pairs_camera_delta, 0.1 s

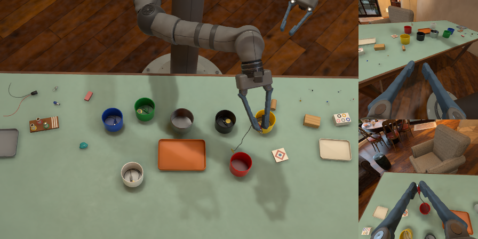R 244 17 1397, 17 97 18, -97 20 -14, 8. L 440 -365 1892, -51 86 -1, -82 -49 29, 23. Camera 2422, 3 -47 -88

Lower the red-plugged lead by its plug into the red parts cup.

R: position x=+1 y=+1 z=-1 rotation rx=-0.2 ry=+0.1 rz=-0.1 grip=-2 | L: position x=+0 y=+0 z=+0
